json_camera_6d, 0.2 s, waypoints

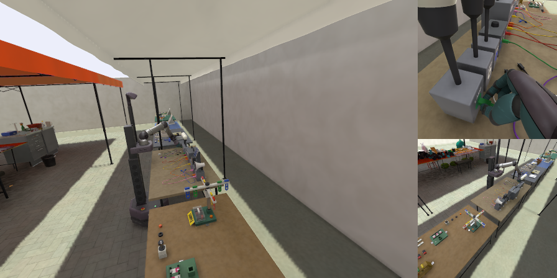R -435 122 2729, 58 74 36, 27 24 -93, 0, tips 14 40 123, 15 61 125, 7 45 62, -10 43 56, -22 42 50. Base. Camera 882, -5 -96 -27
{"arm": {"position": [-0.435, 0.122, 2.729], "rotation": [0.772, -0.633, 0.061, 0.270, 0.239, -0.933], "gripper": 0.000, "thumb": [0.014, 0.040, 0.123], "index": [0.015, 0.061, 0.125], "middle": [0.007, 0.045, 0.062], "ring": [-0.010, 0.043, 0.056], "little": [-0.022, 0.042, 0.050]}, "base": [0.000, 0.000, 0.000]}

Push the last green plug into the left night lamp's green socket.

{"arm": {"position": [-0.428, 0.120, 2.734], "rotation": [0.766, -0.640, 0.059, 0.276, 0.245, -0.929], "gripper": 0.000, "thumb": [0.019, 0.065, 0.111], "index": [0.022, 0.031, 0.111], "middle": [0.007, 0.045, 0.063], "ring": [-0.010, 0.043, 0.055], "little": [-0.022, 0.042, 0.050]}, "base": [0.000, 0.000, 0.000]}
